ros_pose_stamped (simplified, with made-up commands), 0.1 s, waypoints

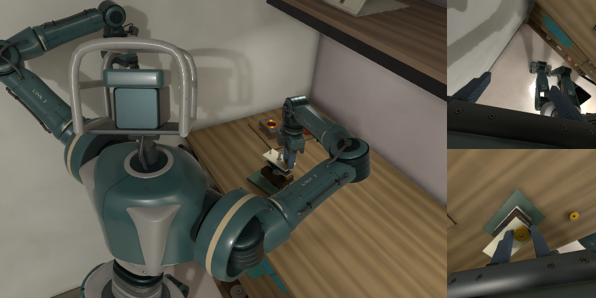R 528 -82 137, 0 0 -100, -69 -73 0, 34. L 282 389 373, 0 0 -100, 0 -100 0, 110. Base. Camera -349 -486 930, 62 48 -62, 61 -79 1
right_pose: {position: {x: 0.5277, y: -0.0816, z: 0.1372}, orientation: {x: -0.929, y: 0.370, z: -0.002, w: 0.000}}
right_gripper: {position: 0.0341}
left_pose: {position: {x: 0.2824, y: 0.3886, z: 0.3731}, orientation: {x: -1.000, y: 0.000, z: 0.000, w: 0.000}}
left_gripper: {position: 0.1100}
base: {forward: 0.0000, left: 0.0000, turn_left: 0.000}

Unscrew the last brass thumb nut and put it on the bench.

right_pose: {position: {x: 0.5282, y: -0.0818, z: 0.1372}, orientation: {x: -0.747, y: 0.664, z: -0.002, w: -0.001}}
left_pose: {position: {x: 0.2826, y: 0.3888, z: 0.3737}, orientation: {x: -1.000, y: 0.000, z: 0.000, w: 0.000}}
base: {forward: -0.0002, left: 0.0001, turn_left: 0.000}
